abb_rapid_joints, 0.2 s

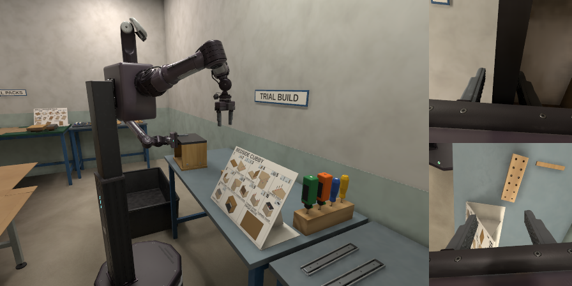R joints 130 57 -127 112 -81 18 50, 443 -294 366, 0 -1 -100, 100 -1 0, 70. L joints 14 51 -82 99 60 1 135, 481 167 191, 95 -31 0, 0 0 -100, 44. Torso joints 880. Base. Camera -373 -1185 556, 62 75 -24, 77 -64 0
T_ROB_R: MoveAbsJ [130.3,57.1,-127.2,111.9,-80.6,18.0,49.8], vmax, fine, tool0;
T_ROB_R: g_MoveTo 69.7;
T_ROB_L: MoveAbsJ [13.5,51.5,-81.7,98.9,59.6,1.3,134.8], vmax, fine, tool0;
T_ROB_L: g_MoveTo 43.8;
Set_torso [880.5];
Set_base [0.0,0.0,0.0];

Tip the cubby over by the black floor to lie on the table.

T_ROB_R: MoveAbsJ [130.2,57.0,-127.2,111.8,-80.6,18.0,49.8], vmax, fine, tool0;
T_ROB_L: MoveAbsJ [13.6,51.6,-81.7,99.1,59.6,1.2,134.8], vmax, fine, tool0;
T_ROB_L: g_MoveTo 3.7;
Set_base [-0.1,0.2,0.0];
